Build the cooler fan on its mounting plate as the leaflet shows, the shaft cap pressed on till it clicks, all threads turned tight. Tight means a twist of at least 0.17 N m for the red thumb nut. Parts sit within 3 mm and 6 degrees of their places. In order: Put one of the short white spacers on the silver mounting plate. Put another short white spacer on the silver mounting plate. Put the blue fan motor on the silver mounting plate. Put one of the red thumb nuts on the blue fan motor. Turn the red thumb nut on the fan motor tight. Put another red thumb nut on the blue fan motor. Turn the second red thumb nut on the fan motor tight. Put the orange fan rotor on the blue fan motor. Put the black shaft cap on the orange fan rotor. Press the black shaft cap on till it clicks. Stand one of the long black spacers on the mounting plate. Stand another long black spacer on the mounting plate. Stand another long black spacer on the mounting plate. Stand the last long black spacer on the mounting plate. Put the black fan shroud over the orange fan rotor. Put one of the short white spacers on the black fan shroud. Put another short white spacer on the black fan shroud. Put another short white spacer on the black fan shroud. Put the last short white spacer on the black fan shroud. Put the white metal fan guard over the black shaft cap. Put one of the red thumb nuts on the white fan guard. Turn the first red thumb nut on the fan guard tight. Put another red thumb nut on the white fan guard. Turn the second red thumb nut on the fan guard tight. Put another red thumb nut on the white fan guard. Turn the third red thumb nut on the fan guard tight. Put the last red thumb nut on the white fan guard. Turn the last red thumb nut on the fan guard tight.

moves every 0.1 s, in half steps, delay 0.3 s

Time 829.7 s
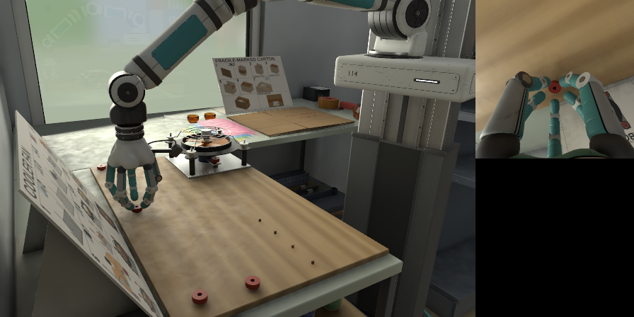C519 R443593449500600500423500437034t500475647i524492646m515520646r485520646l476492647e521472479

hold
Rt500502500i499500500m499499500r501499500l502500500
Rt500505500i495501500m497496500r503496500l505501500
Rt500509500i492502500m495494500r505493500l508502500
Rt500505500i490503500m496494500l505502500
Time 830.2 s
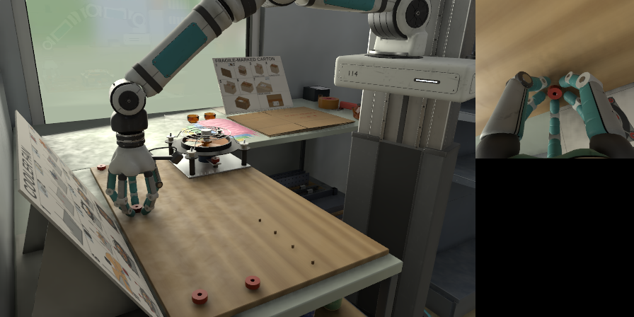C519 R443595449500600500423500437034t500475647i524492646m515520646r485520646l476492647e521473479

Rt500505500i495502500l505502500
Rt500501499i499501499m500499499r501499499
Rt500505498i495502497m497496497r504495497l505502497
Rt500508496i490503494m494492495r507491494l510503494
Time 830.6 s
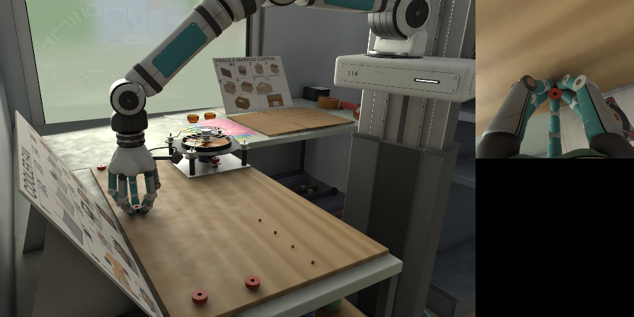C519 R443595449500600500423500437021t500482647i518494647m511515647r489515647l482494647e521473479

Rt500510495i487504493m492489493r508489493l512503493
Rt500507496i489504494m494491495r507491494l509502495
Rt500506497i492503496m495493496r506493496l507502497
hold
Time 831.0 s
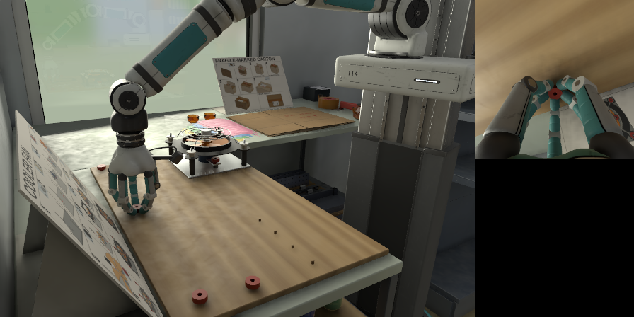C519 R443595449500600500423500437020t500483647i518494647m511515646r489515647l483495646e521473479

hold
R505488507r506493495l508501496
R510480516
R520470538
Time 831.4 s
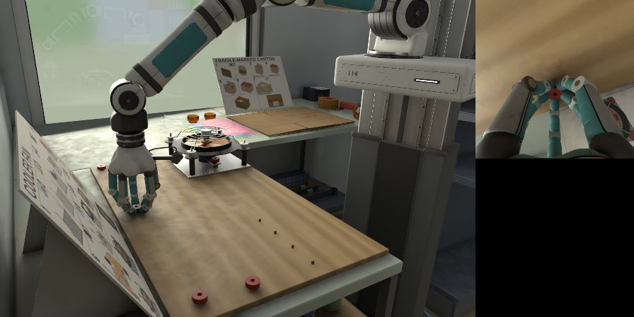C519 R443595449500600500423500437019t500483646i517494646m510515646r489515647l483495647e521473479

R531466560
R538460577
R543458584
R543456586
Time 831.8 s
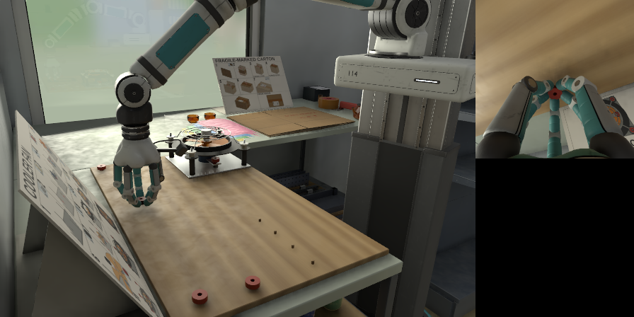C519 R447590457500600500423500437019t500483647i517494646m510515646r489514646l483495646e522463483

R543456586
R545458586
R545458586
R543456586i491505495m494492495r507492495l508502495
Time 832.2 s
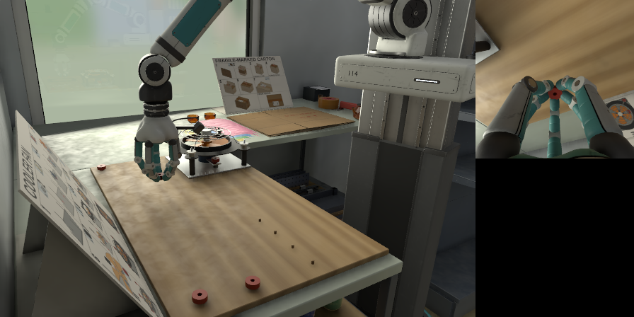C519 R454582472499600500423499437019t500483647i517494646m510515646r489514646l483495646e525451489

R543458584i492504496m495493496r507493496l507502496
R538466577l508502496
R532474564l507502497
R522490542i491504495r507493495l508502496
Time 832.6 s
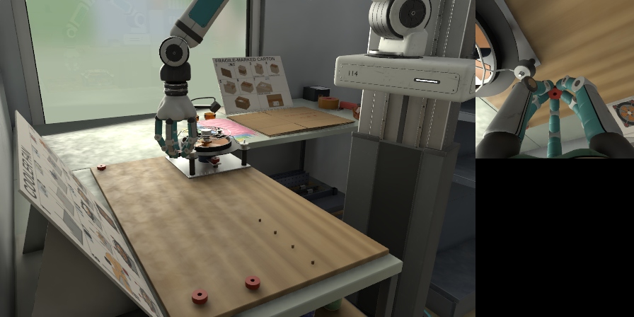C519 R464573493499600500423499437019t500483647i517494646m510515646r489515646l483495646e533434502

R513504520
R505512507
R502510500
R502506500
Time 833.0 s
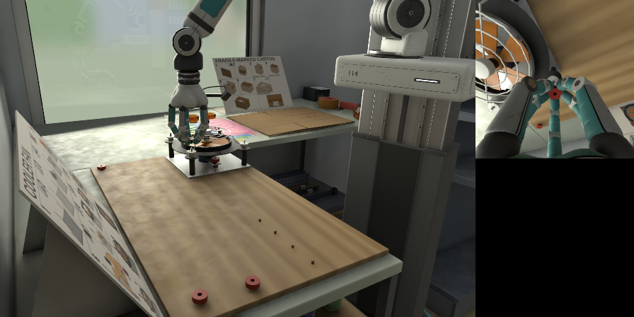C519 R469570503500600500423500437019t500483647i517494646m510515646r489515647l483495646e536431506

hold
hold
hold
R502502500
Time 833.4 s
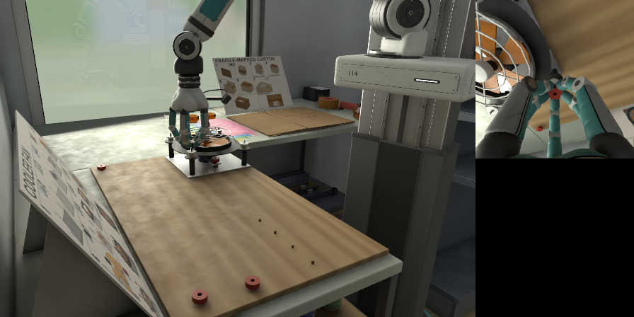C519 R469572503500600500423500437019t500483647i517494646m510515646r489515647l483495646e535432506

R502506500
R502508500
R502508500
R502508500
R502508500m494492495r508493495l508501496
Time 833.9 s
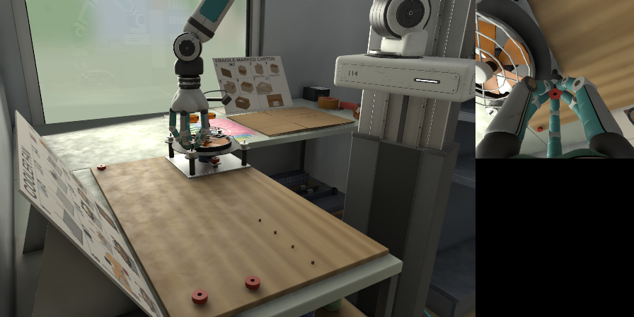C519 R469573503500600500423500437019t500483647i517494646m510515646r489515647l483495646e534432506

Rt500507496i490505495r508492494
hold
Rt500508495i489505493m493491494r509491493l510502495
Rt500509496i488506493l510503495
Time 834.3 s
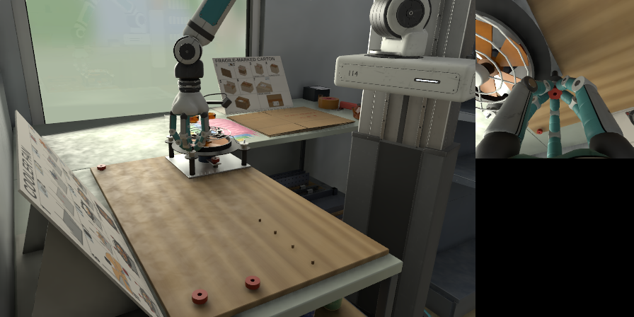C519 R469575503500600500423500437019t500483647i517494646m510514646r489514646l483495646e533433506

Rt500507497i491504495m495493496r507493495l508502496
Rt500502499i497501499m498498499r502498499l503501499
Rt500499500i501500500m500501500r500501500l499500500
Rm500501500r500501500
Rt500499500i501500500m501501500r500501500
Ri501500500r500501500l499500500
Rt500497500i503500500m502502500r498503500l497499500
Rt500497499m501502500
Rt500498499r499501500l498499500
R504498501r500501500
R504496501
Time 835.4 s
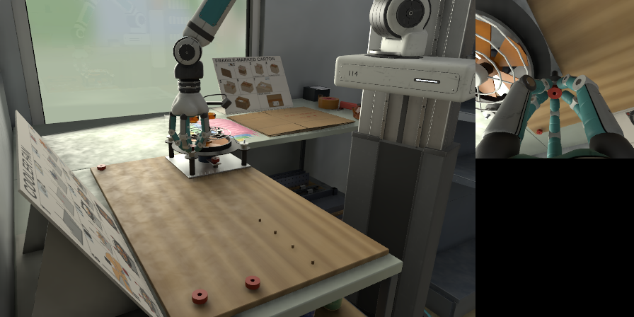C519 R469575503500600500423500437025t500479647i520493647m512516646r488517647l481494646e533433506

R502482500m501501500
R502468498500492500500t500501501i498501500m499499500r501498500l501501500
R502474498500458500500t500504501i495502500m497496500r503496500l504502500
R502490500500420500500i495502500
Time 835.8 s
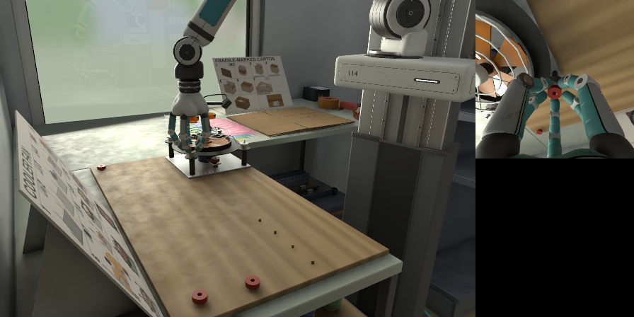C519 R469575503500600500423500437028t500478646i522493647m513518646r487518647l479493646e534433506

R502498500500402500500t500506500i494502500m497496500r503496500l505501500
R502498500500398500500t500502499i498500499m500499499r500499499l501500499
R502498500500396500500t500507497i491503495m495493496r505492496l509503496
R502498500500396500500t500502500i498500500m499499500r501499500l501501500
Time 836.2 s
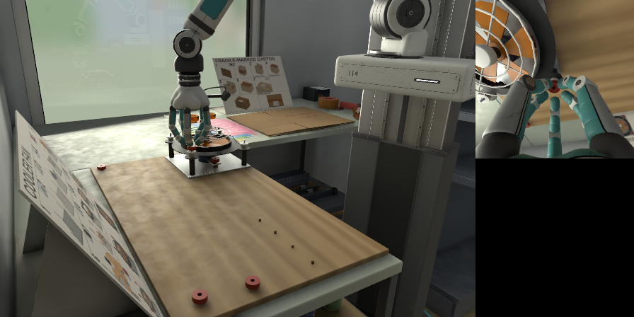C519 R469571503500600500453500412020t500482647i518495647m510515647r490515647l482494647e535431506

R502498500500398500500t500502499i496501499m498498499r502497499l503501499
R502498500500398500500t500509495i487504493m493490493r507490493l512504493
R502498500500398500500t500499501i501500501m501501501r499501501l499499501
R504498501500398500500t500500501i499500500m500500501r500499500l500500501
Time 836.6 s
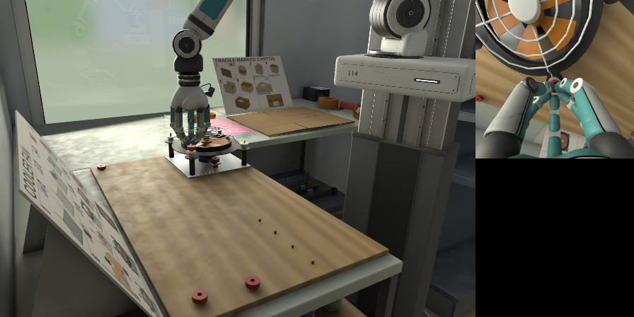C519 R469571503500600500527500404011t500486646i512496645m508511645r492511645l487496645e535431506

R504498501500398500500l500500501
R502500500498404500500t500499500i502499501m501501501r499501501l499500501
R502510500498438500500
R502518502500484502500m501501501
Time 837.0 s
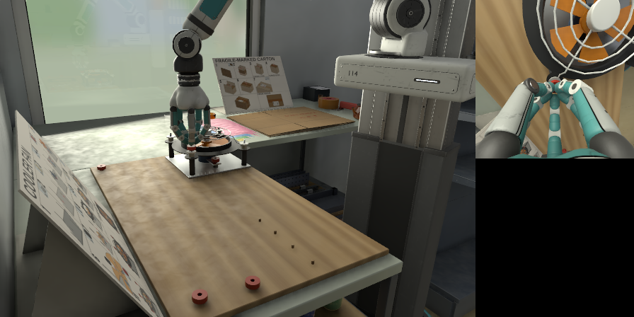C519 R469571503500600500585500448010t500487646i511496645m508511645r493510645l488496645e535431506

R502514500500540502500
R502510500500584500500i502499501
R502510500500606500500t500500501i503500502
R502510500500610500500m501501502
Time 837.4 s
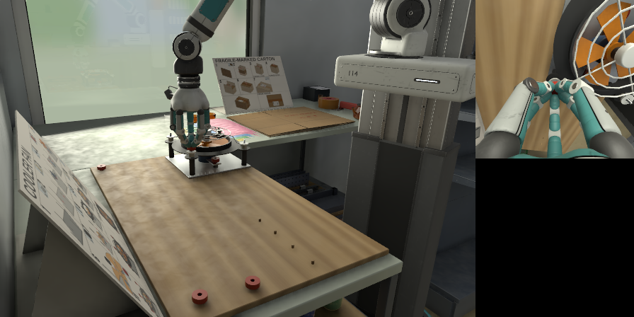C519 R469572503500600500598500481012t500486646i512496645m507511646r492511646l487496646e535432506

R502510498500610500500i504500502
R502510500500610500500i505500502m501502502
R502510500500610500500
R502510500500610500500i506501502
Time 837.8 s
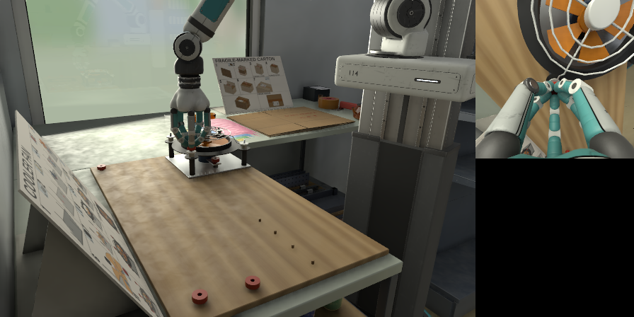C519 R469572503500600500556500417011t500486647i511495645m508510645r492511646l487496646e535432506

R502510500500610500500i506501503m501504503
R502510500500610500500t500500499
R502510500500610500500
R502510500500610500500i507502503m502505503
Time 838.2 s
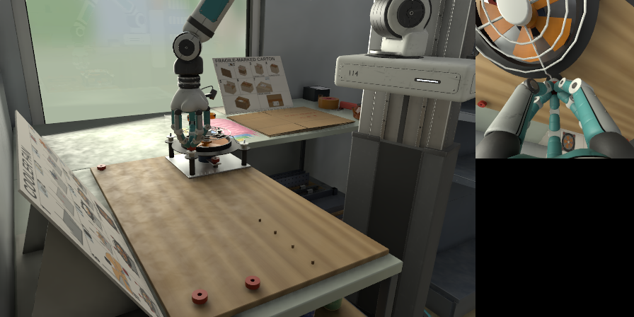C519 R469572503500600500491500400011t500485647i512495645m508510645r492511646l487496646e534432506

R504510501502610500500i507502504m502506503
R504510501502610500500m502507504
R502510498500610500500i508502504
R502510500500612500500m503507504
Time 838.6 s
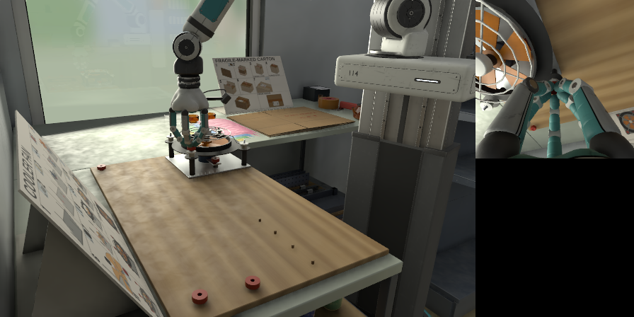C519 R469572503500600499423500437011t500485646i512495646m508509646r492511646l486495647e534432507

R502510500500612500500i509502504
R502510500500610500500i510501504m504508504
R502510500500610498500
R502510498500610498500i510501504m505508504
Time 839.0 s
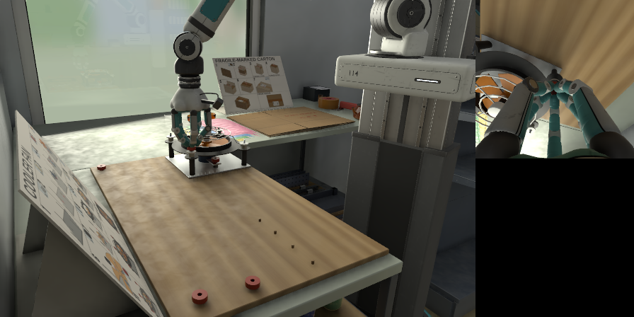C519 R469572503500600500402500521011t500485646i511496646m507510646r492511646l486496647e535432506

R502510498500610500500i510500504
R502510500500610500500i510500504m505508504
R502510500500610500500i505499502m506508504
R502510500500610498500i496499498
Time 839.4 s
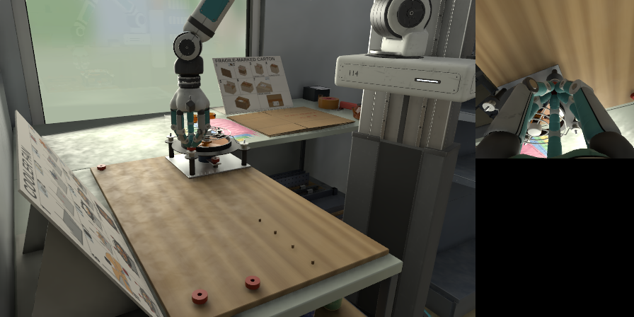C519 R469572503500600500446500584012t500485646i512497646m507511646r491512646l486496647e535432506

R504510501498610498500i493499497r501500500
R504510501498610500500m507509505
R504510501500610500500
R504508499500610500500
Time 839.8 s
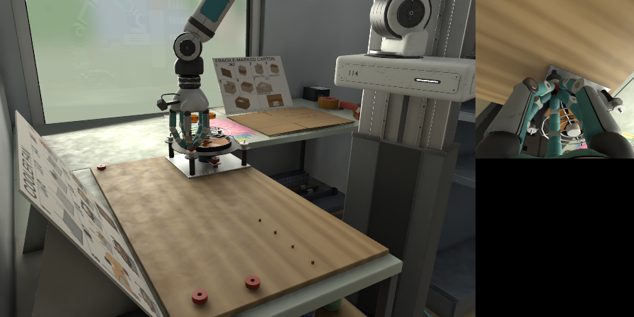C519 R469572503500600500522500598012t500485646i518496648m507511645r491512647l486496647e534432506

R504508499500610500500m507509506
R504510501498582500500
R504510501498540500500
hold
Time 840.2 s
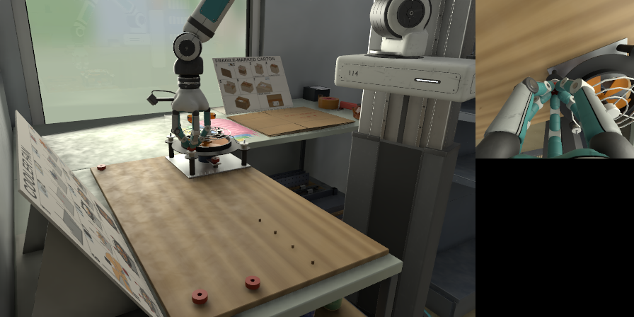C519 R469572503500600500579500561013t500485646i514496647m508511646r492512647l486496647e535432506

hold
R504508501
R504502501m505510506
R504494501500494500500
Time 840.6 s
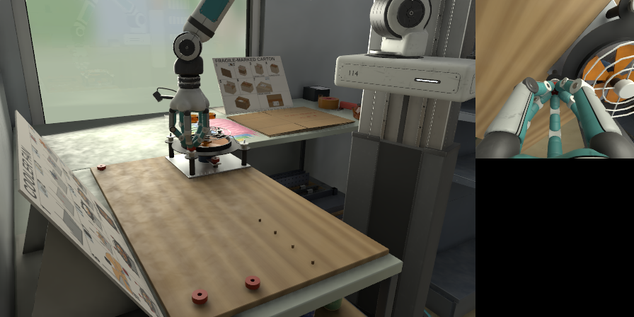C519 R469572503500600500596500528013t500485646i514496647m509511646r492512647l486496646e535432506

R504494501500458500500
R504496501500418500500m500501500
R502498500500398500500m496494496
R502498500500392500500m496493495
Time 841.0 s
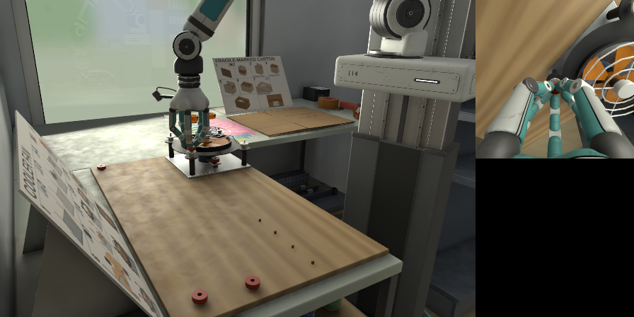C519 R469572503500600500592500540019t500485646i514496647m513519651r492512647l486496646e535431506

R502498500498392500500m497494497
R502498500498392500500
R502498500500392500500
R502498500500392500500
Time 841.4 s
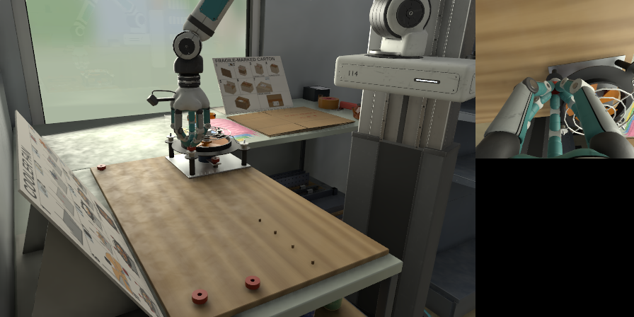C519 R469572503500600500546500589014t500485646i514496647m509514648r492512647l486496646e535431506

R502498500500394500500
R502498500500394500500
R502498500500392500500
R502498500498392500500
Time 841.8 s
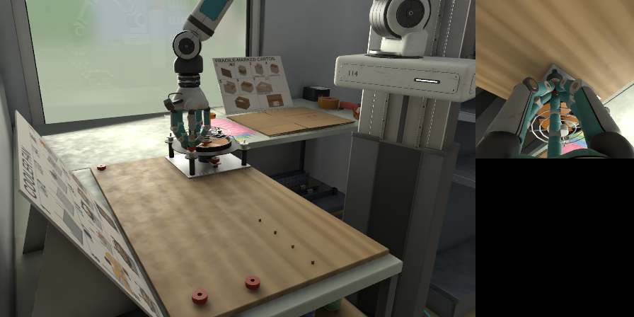C519 R469572503500600500461500592013t500485646i514496647m508511647r492512647l486496646e535431506

R502498500498392500500
R504500501500392500500
R504500501500392502500
R502498500500394500500
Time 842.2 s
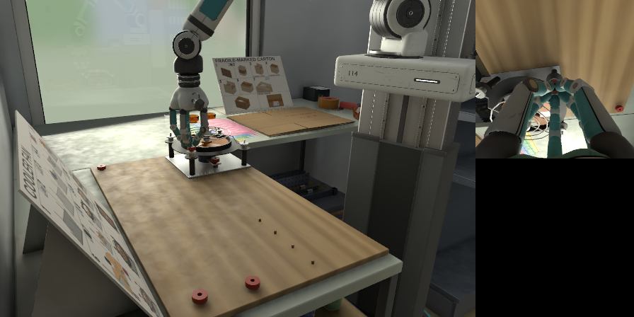C519 R469571503500600500407500536013t500485646i514496647m508511647r492512647l486496646e535431506

R502498502500394500500
R502498500500392500500
R502498500500392500500
R502498500500392500500
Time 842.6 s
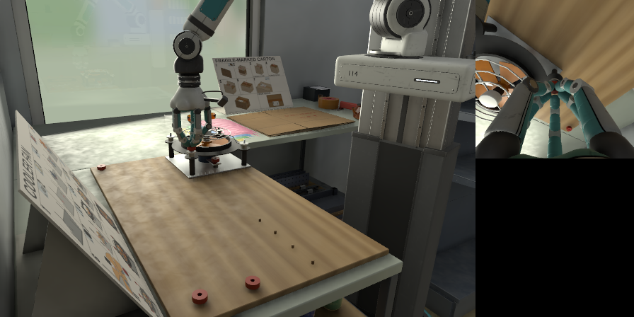C519 R469572503500600500405500469013t500485646i514496647m508511647r492512647l486496646e535431506

R502498500500392500500
R502498500500392500500
R502498500500394502500
R502498500500394500500
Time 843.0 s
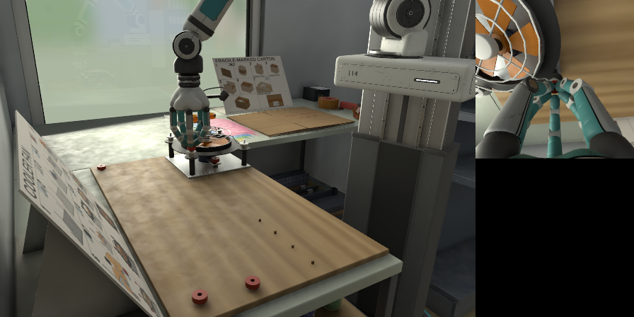C519 R469572503500600500465500406013t500485646i514496647m508511647r492512647l486496646e535431506

R502498500500392500500
R502498500500392500500
R504498501500392500500
R504498501500392500500
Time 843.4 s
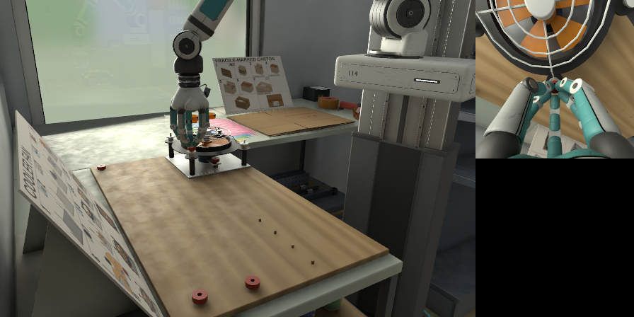C519 R469572503500600500533500405013t500485646i514496647m508511647r492512647l486496646e535431506

R502498500498394500500
R502504500498420500500
R502514500500462502500
R502514500500518502500
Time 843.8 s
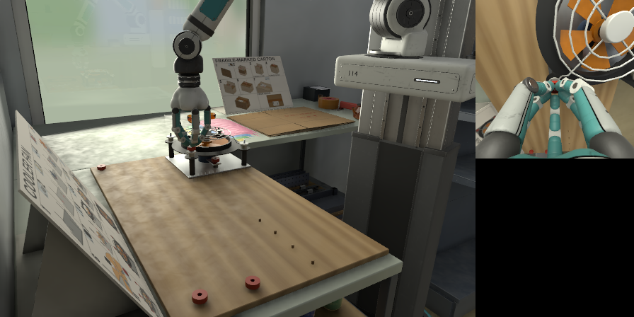C519 R469572503500600500590500457013t500485646i514496647m508511647r492512647l486496646e535431506

R504512499500570500500
R502510498500600500500
R502510498500610500500i502500502m499501500r500499500
R502510498498610500500
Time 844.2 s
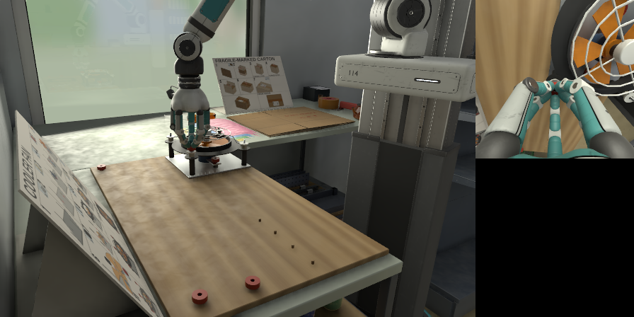C519 R469573503500600500592500461013t500485646i512496645m509511647r492512647l486496646e534432506

R502510498498610500500m499501499r499499500
R500510498500610500500i503500502
R500510498500610500500i503500503
R500510498500610500500i504501503r499499500
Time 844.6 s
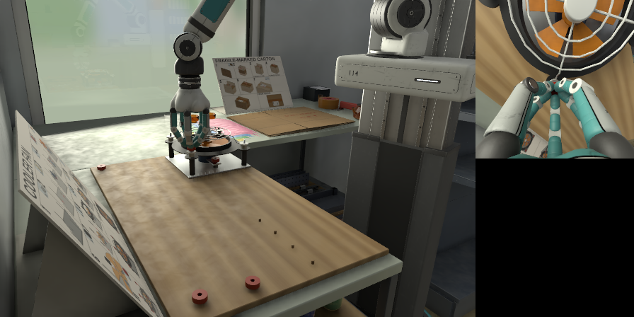C519 R469573503500600500537500407013t500485646i512495645m508511647r492512647l486496647e535432506

R500510498500610500500m500500501
R500510498500610502500
R500510498500610502500i505501503
R500510500500612502500i506502503l501500500
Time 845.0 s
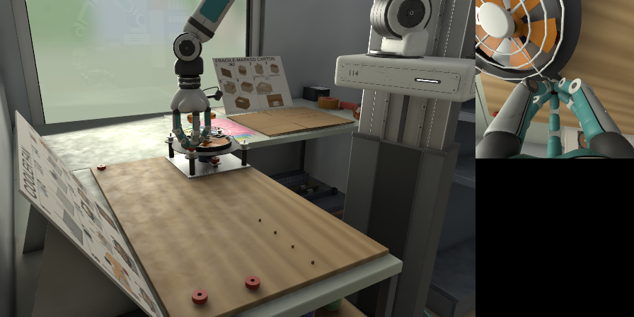C519 R469573503501600501460501408013t500485646i512495646m508512646r491511647l486496647e534432506

R500510500500612500500i506502504
R500510500500610500500i507502504r501501500
R500510500500610502500
R500510500500610502500i508502504
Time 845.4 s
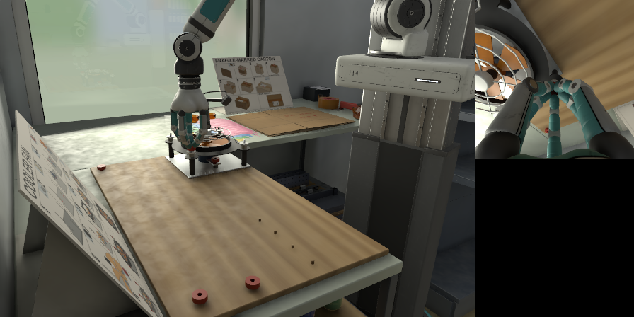C519 R469573503500600500407500464013t500485646i511495646m508512647r491511647l486496647e534432506

R500510500500610500500i509502504
R500510500500610500500l502500499
R502510500500610500500i510502505r500499500
R502510500500610500500
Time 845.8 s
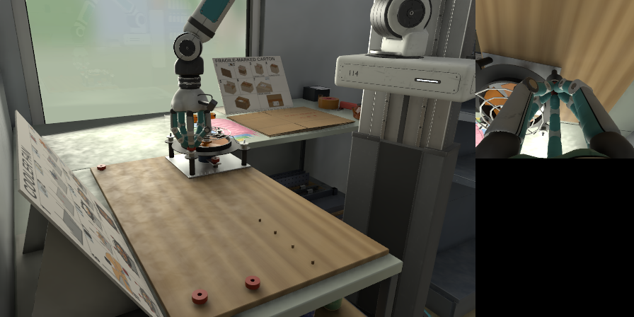C519 R469573503500600500405500532013t500485646i511495646m508512647r492512647l486496647e534432506

R502510502500610500500i511502505
R502510502500610500500l502499499
R502510500500610498500i512501504r500498499
R502510500500610498500i512501505
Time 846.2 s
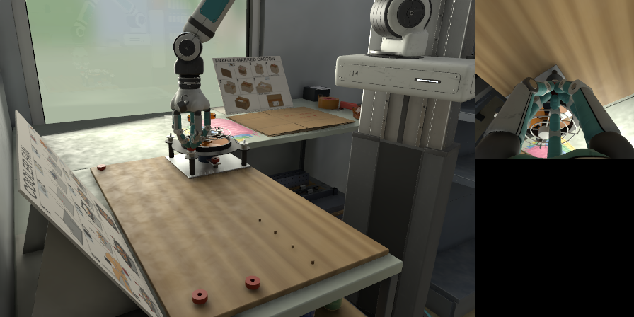C519 R469573503500600499465500594013t500485646i511496646m508512647r492512647l486496647e535432506

R502510500500610498500i513500505
R504510501500612500500
R504510501500612500500m500499499r500497499l501501500
R504510501500610498500i513499505l500501500
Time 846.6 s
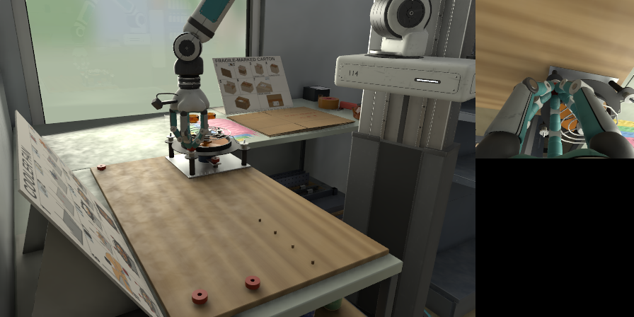C519 R469573503500600500533500594014t500485646i512497646m508512647r492513647l487495646e534432506

R504510501500596498500
R504510501500558498500l499500500
Ri513499506r501497499
hold
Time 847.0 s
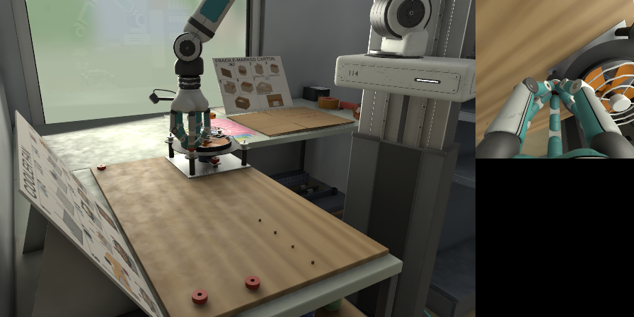C519 R469573503499600500593500537014t500485646i513497646m509512647r491512647l487496646e534432506

Ri513498506m498498499
R504506501
R504498501
R504492503498490500500i513498506
R502492502498450500500i509498504m497498498r500500499
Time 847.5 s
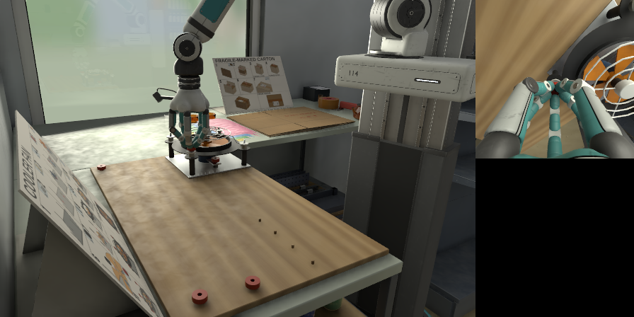C519 R469573503500600501596500529014t500485646i513497646m509512647r491512647l487495646e534432506

R502494502500412500500i494500497m499500500r500501500
R502496500500396500500i490501495m501501500
R502498500500392500500i491501496m501501501r500501501
R502498500500392500500
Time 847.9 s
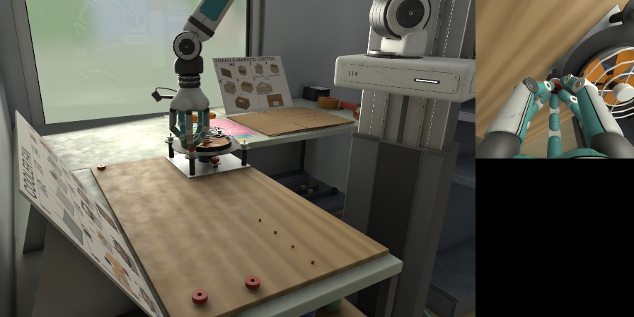C519 R469572503500600500586500551011t500485646i525495651m507510646r492510646l486495646e535431506

R502498500500392500500i497500499
R502498500500392500500
R502498500498392500500
R504500501498394500500
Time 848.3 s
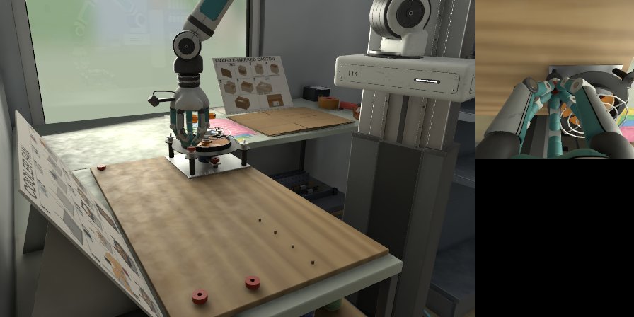C519 R469572503500600500534500594012t500485646i515496647m508512647r492511647l486495646e535431506

R504500501500394500500
R502498500500392500500
R502498500500392500500
R502498500500392500500
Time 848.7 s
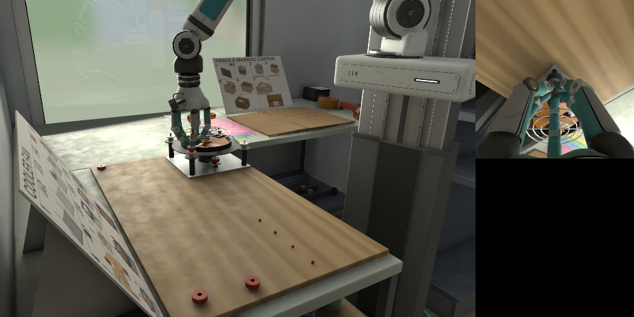C519 R469572503500600500449500586012t500485646i514495647m508512647r492511647l486495646e535431506

R502498500500392500500
R502498500500392500500
R502498500500394500500
R502498500498394500500
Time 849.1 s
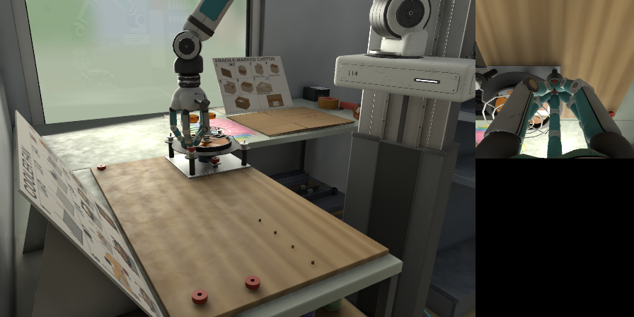C519 R469572503500600500403500523012t500485646i514495647m508512647r492511647l486495646e535431506

R502498500498392500500
R502498500500392500500
R502498500500392502500
R502498500500392502500
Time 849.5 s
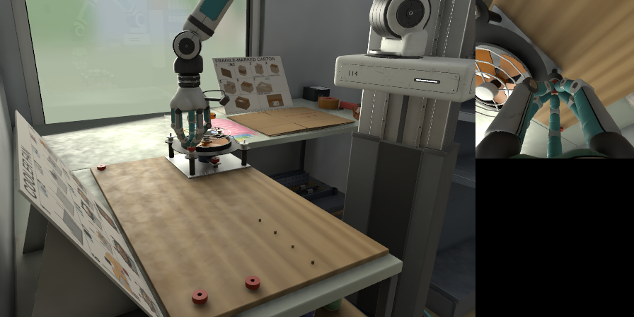C519 R469571503500600500415500447012t500485646i514495647m508512647r492511647l486495646e535431506

R504498501500392500500
R502498500500392500500
R502500500500394500500
R502500500500394500500
